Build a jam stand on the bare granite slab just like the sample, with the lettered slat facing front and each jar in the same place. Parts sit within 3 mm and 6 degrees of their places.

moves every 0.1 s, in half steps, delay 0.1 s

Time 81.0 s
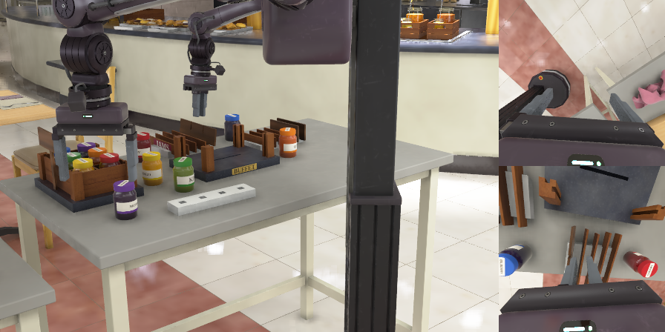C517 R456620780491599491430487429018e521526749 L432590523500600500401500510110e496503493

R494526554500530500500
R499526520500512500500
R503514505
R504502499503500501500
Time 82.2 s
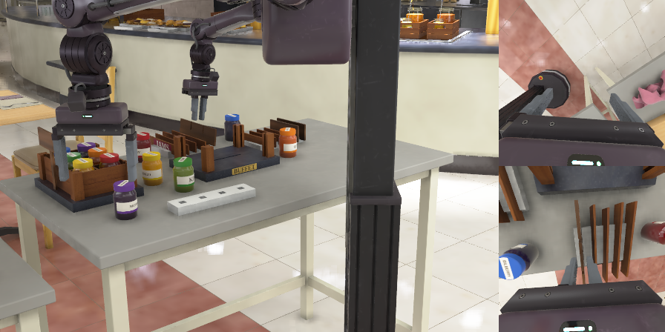C517 R454626787489599492421487440018e514532747 L432590523500600500401500510110e496503493

hold
R502516496
R501534494
R498538494
R497532495500500500482
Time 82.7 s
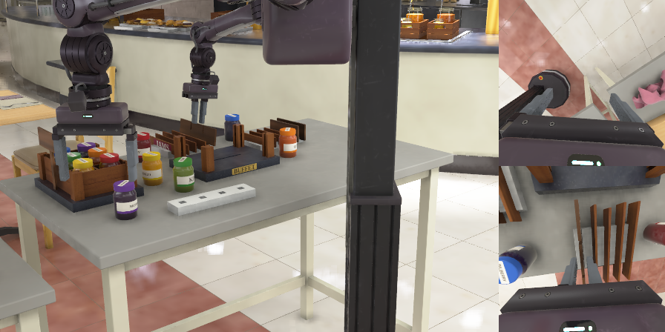C517 R454631787489599492421487440018e510535745 L432590523500600500401500510110e496503493

R501520494
R502506496
R503500498
R503498498
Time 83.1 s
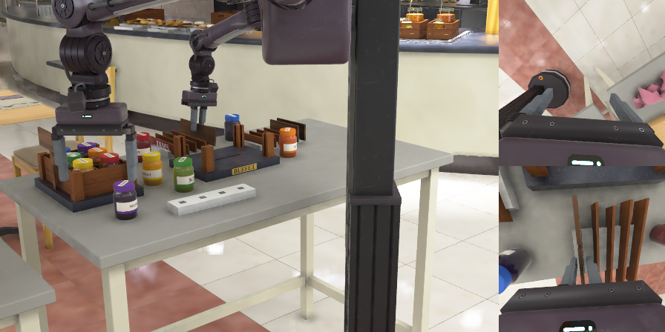C517 R454635787489599492421487440007e508536744 L432590523500600500401500510110e496503493

hold
hold
hold
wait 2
R502484496
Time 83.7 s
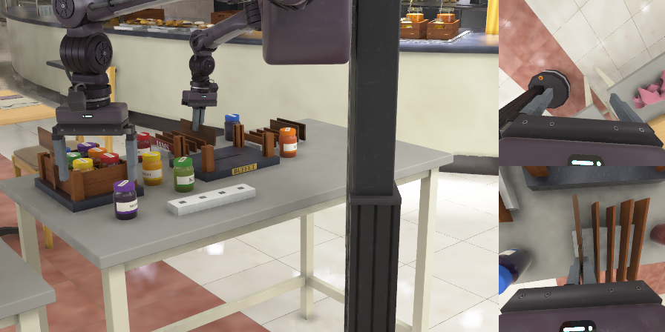C517 R454635787490599492421487440005e508536744 L432590523500600500401500510110e496503493

R502466496
R503430498
R504402495
R509408485500490500500
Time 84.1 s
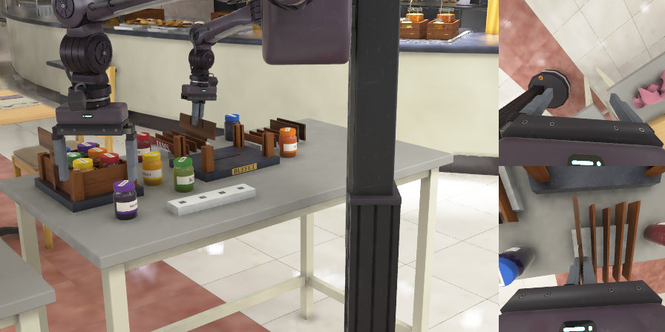C517 R454624787489599492421487440005e516529748 L432590523500600500401500510110e496503493

R517432467502476499500
R530462435503450498500
R541486406504426495500
R550496386507412496500
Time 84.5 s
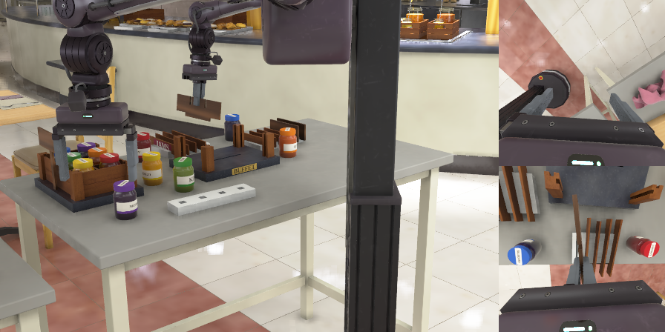C517 R458612777493599492441490420005e527517751 L432590523500600500401500510110e496503493

R553498380508406497500
R553500377506404498500e521440499
R551500381506406498500e515460497
R547510386506410501500
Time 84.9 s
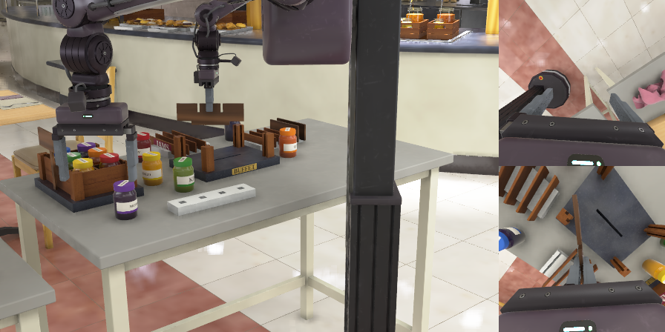C517 R469612751500600496509496400005e532502751 L432590523500600500401500510110e496503493

R543528398504418502500
R532558429504442502500
R517574460502468503500
R508562483501486502500
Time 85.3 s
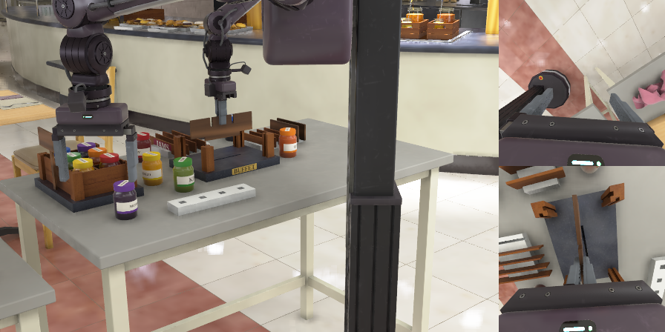C517 R477621732500600500558500419005e531506752 L432590522500600500401500510110e496503493

R502538496
R503516501500500500500
hold
hold
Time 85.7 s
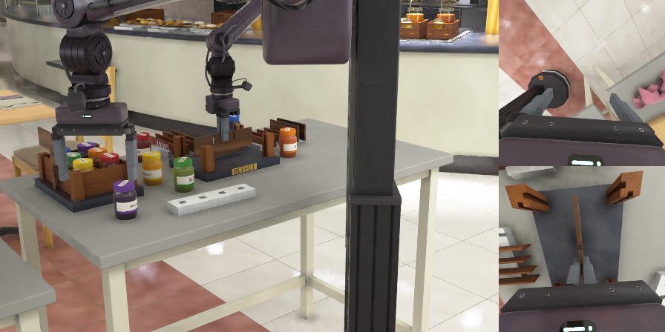C517 R478629731500600500561500421005e531510752 L432590523500600500401500510110e496503493

hold
hold
hold
R501500502
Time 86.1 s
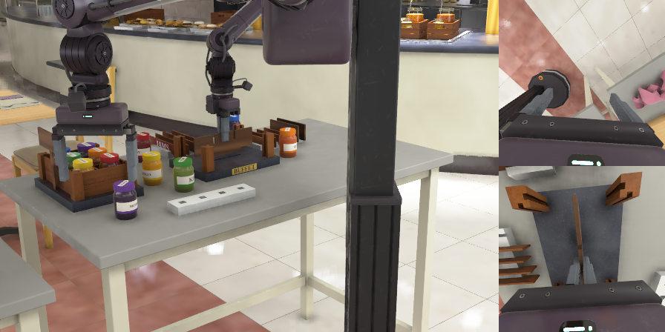C517 R478629731500600500561500421005e531510752 L432590523500600500401500510110e496503493

hold
hold
R503498501
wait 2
R503508501
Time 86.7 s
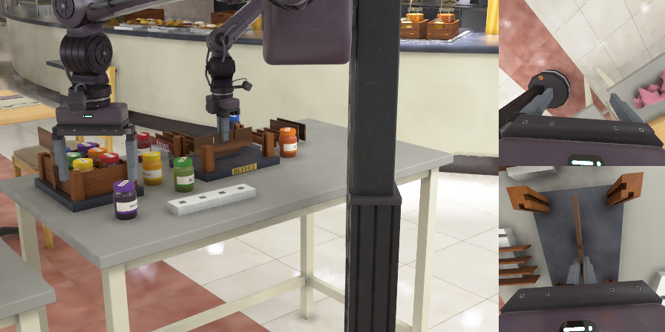C517 R478629731500600500561500421005e531510752 L432590523500600500401500510110e496503493

R501516502
R501514502
R503508501
R503506501
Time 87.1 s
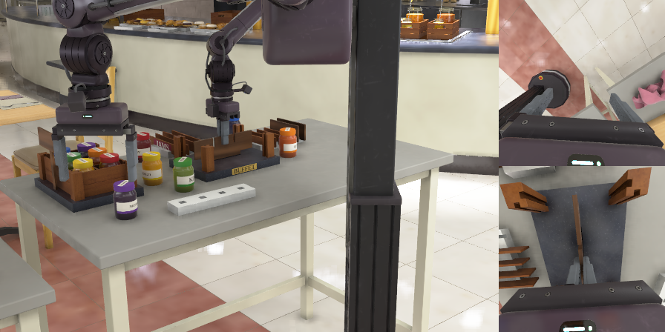C517 R477632731500600500561500421005e530513752 L432590523500600500401500510110e496503493

R502504499
R502502499
hold
R503500501
hold
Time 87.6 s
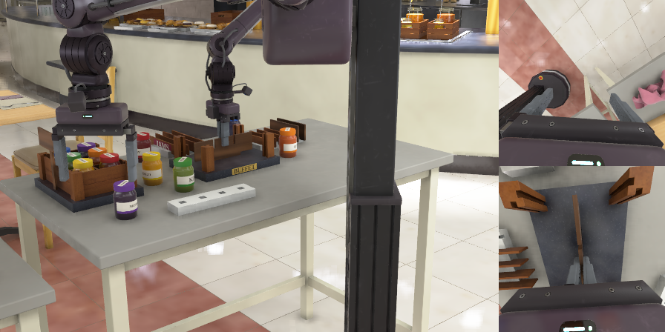C517 R478633731500600500561500421005e530514752 L432590523500600500401500510110e496503493

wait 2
R502502499
R502506499
R503508501
R503508501500500500513
